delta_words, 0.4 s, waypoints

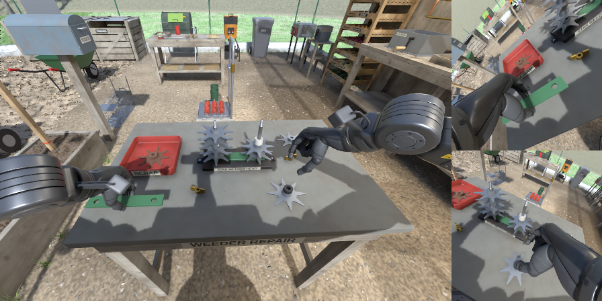R 186 324 320, -34 94 -5, -14 0 99, 26, tips 15 18 124, 15 76 125, 6 44 74, -10 40 66, -22 39 59. L -255 391 251, 0 100 0, 5 0 -100, 25, tips 15 -26 125, 24 -66 126, 6 -66 126, -10 -43 56, -22 -42 51. Base. Head -3 34. Camera 454, 0 66 75, 100 -1 0

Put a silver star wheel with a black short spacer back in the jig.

R right 4 down 86 near 8 tipaway 0 open 1t500501500i500499500m500500500r500500500l500500500 L up 1 close 15t502480494i498513496m500508497r500501500l500500500 B500500500 E499500
